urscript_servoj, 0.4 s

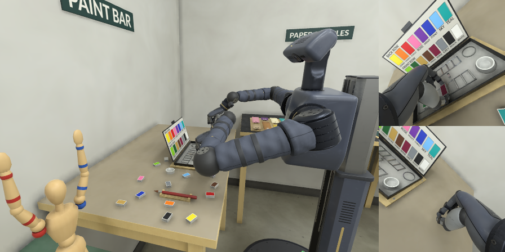R joints 100 81 -102 122 69 -53 35, 495 -313 66, 5 2 -100, 97 25 5, 0, tips 14 37 123, 19 48 125, 6 44 68, -10 41 61, -21 40 55. L joints 68 16 -78 116 32 -107 88, 474 -13 21, 5 0 -100, -100 -6 -5, 17, tips 15 -23 124, 15 -66 125, 7 -45 64, -10 -42 58, -21 -41 52. Torso joints 617. Camera 226 866 433, 33 -90 -28, -94 -34 -1
servoj([1.7533, 1.4068, -1.7747, 2.1373, 1.2082, -0.9265, 0.6075]) # right
rq_move(255) # right
set_thumb([0.014, 0.037, 0.123]) # right
set_index([0.019, 0.048, 0.125]) # right
set_middle([0.006, 0.044, 0.068]) # right
set_ring([-0.010, 0.041, 0.061]) # right
set_little([-0.021, 0.040, 0.055]) # right
servoj([1.1883, 0.2800, -1.3619, 2.0294, 0.5531, -1.8625, 1.5396]) # left
rq_move(210) # left
set_thumb([0.015, -0.023, 0.124]) # left
set_index([0.015, -0.066, 0.125]) # left
set_middle([0.007, -0.045, 0.064]) # left
set_ring([-0.010, -0.042, 0.058]) # left
set_little([-0.021, -0.041, 0.052]) # left
set_torso([0.617])

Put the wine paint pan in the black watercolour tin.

servoj([1.7505, 1.4063, -1.7767, 2.1377, 1.2036, -0.9233, 0.6101]) # right
set_thumb([0.014, 0.041, 0.122]) # right
set_index([0.018, 0.050, 0.125]) # right
servoj([1.2442, 0.3013, -1.3545, 2.0503, 0.6177, -1.9139, 1.6033]) # left
rq_move(185) # left
set_thumb([0.015, -0.017, 0.124]) # left
set_index([0.015, -0.075, 0.125]) # left
set_middle([0.007, -0.044, 0.068]) # left
set_ring([-0.009, -0.041, 0.061]) # left
set_little([-0.022, -0.040, 0.054]) # left
set_torso([0.618])
